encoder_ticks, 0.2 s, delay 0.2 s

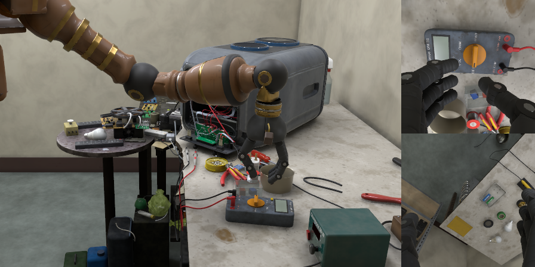R joints 113 -21 3 9 -115 -67, 666 12 555, 0 0 -100, 0 100 0, 126, tips 0 -75 145, 23 74 147, 0 74 147, -23 74 147. L joints 27 41 72 37 -104 20, 548 560 111, 0 0 -100, -85 -53 0, 25, tips 0 22 144, 23 -21 147, 0 -21 147, -23 -21 147. Torso joints 751. Camera 1081 -281 544, -62 71 -33, 75 66 3
3337,1812,2080,2148,745,1283,126,0,-75,145,23,74,147,0,74,147,-23,74,147,2358,2518,2872,2473,869,2279,25,0,22,144,23,-21,147,0,-21,147,-23,-21,147,751

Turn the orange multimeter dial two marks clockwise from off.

3336,1813,2084,2148,742,1283,126,0,-75,145,23,74,147,0,74,147,-23,74,147,2354,2514,2875,2470,871,2281,26,0,23,145,23,-21,147,0,-21,147,-23,-21,147,751
